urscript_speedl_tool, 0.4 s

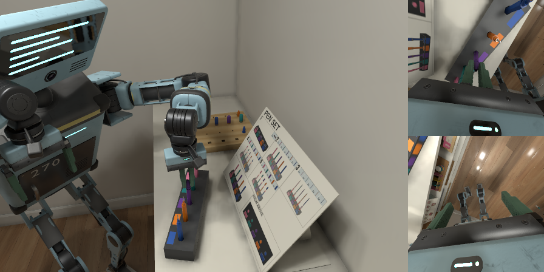R -386 424 487, 0 100 0, -62 0 -79, 110. L -70 554 607, 0 100 0, -97 0 -25, 12. Base. Camera 1489, -2 54 84, 100 4 0

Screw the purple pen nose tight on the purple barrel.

speedl(in_tool([0.000, 0.000, 0.000, 0.00, 0.00, 0.00]), a=5) # right
rq_move(0) # right
speedl(in_tool([0.000, 0.000, 0.001, 0.00, -0.01, -2.02]), a=5) # left
rq_move(192) # left
set_base([0.000, 0.000, 0.000])
